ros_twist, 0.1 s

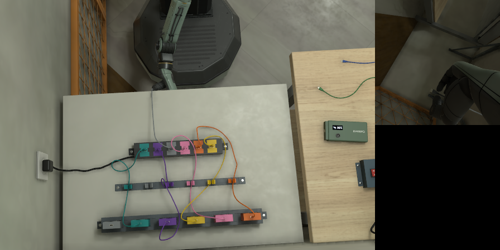R 489 -163 539, 69 -66 -28, 69 72 0, 4, tips 22 39 128, 24 72 130, 8 52 89, -14 48 79. Base. Camera 925 -57 2269, -20 1 -98, 6 100 0

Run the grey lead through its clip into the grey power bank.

twist: {linear: {x: 0.000, y: 0.000, z: 0.000}, angular: {x: 0.00, y: 0.00, z: 0.00}}
gripper: {position: 0.005}
thumb: {thumb_x: 0.000, thumb_y: 0.000, thumb_z: 0.000}
index: {index_x: 0.000, index_y: 0.000, index_z: 0.000}
middle: {middle_x: 0.000, middle_y: 0.000, middle_z: 0.000}
ring: {ring_x: 0.000, ring_y: 0.000, ring_z: 0.000}
cmd_vel: {linear: {x: 0.000, y: 0.000}, angular: {z: 0.00}}
